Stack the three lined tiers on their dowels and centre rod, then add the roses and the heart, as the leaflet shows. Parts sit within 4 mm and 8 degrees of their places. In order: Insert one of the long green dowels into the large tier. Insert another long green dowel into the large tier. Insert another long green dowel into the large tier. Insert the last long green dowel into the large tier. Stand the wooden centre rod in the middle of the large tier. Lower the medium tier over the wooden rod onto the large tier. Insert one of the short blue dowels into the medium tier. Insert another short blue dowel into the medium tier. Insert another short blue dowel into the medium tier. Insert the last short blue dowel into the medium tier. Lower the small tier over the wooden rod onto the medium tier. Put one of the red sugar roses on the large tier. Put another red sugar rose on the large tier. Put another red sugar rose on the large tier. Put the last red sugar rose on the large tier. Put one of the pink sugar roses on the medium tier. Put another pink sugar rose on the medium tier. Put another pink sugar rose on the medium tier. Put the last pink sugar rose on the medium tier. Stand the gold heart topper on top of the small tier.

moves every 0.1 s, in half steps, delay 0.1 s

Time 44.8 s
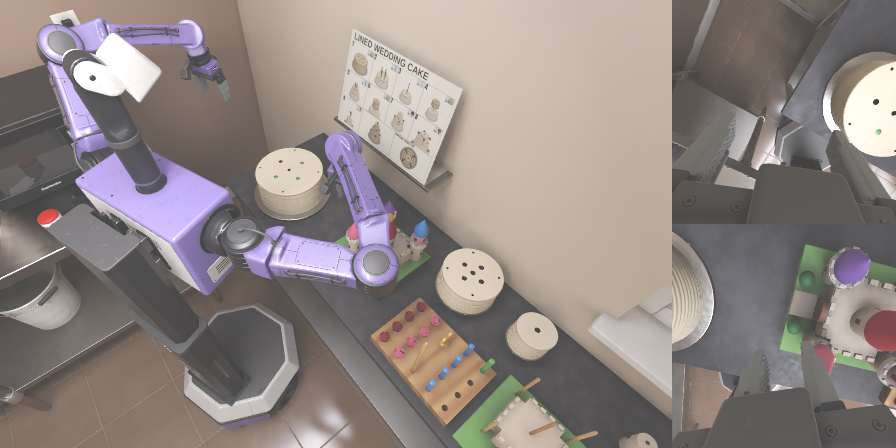C552 R510706434507599514588500453034e519665344 L395682535507599512585500447094e330610474

R593466368501500498500
R595472369501500498500e429512395
R597482367501500498500e429510408
R599490368501500498500
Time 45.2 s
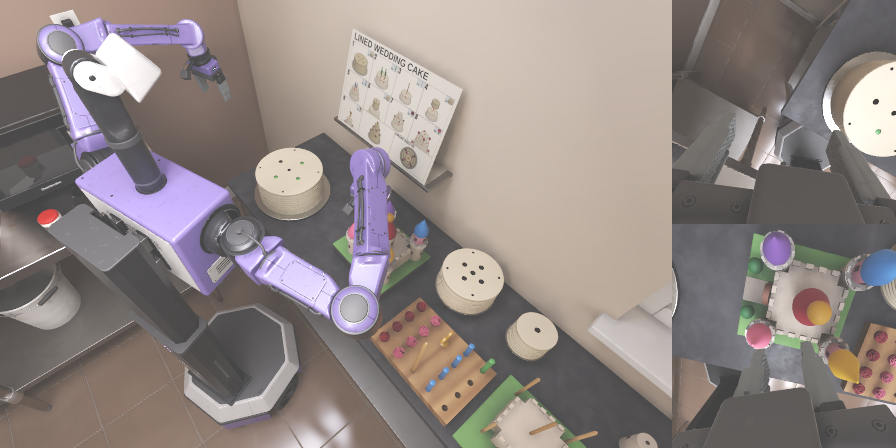C552 R525700412508598516588500453034e508667323 L395682535507599512585500447094e330609474

R602502367501502498500
R603510369
R602520371501500498500
R602528373501500498500
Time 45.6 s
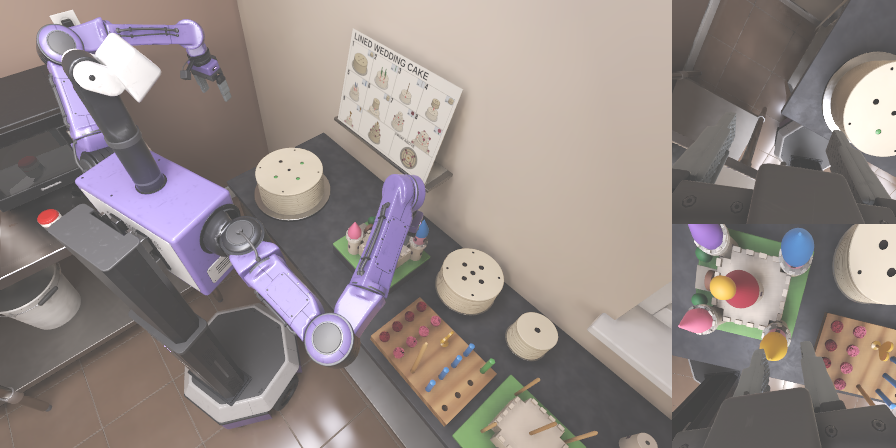C552 R542699389509598517588500453034e497669311 L395682535507599512585500447094e330609474

R602538373
R601544375
R600550377501500498500
R600554379
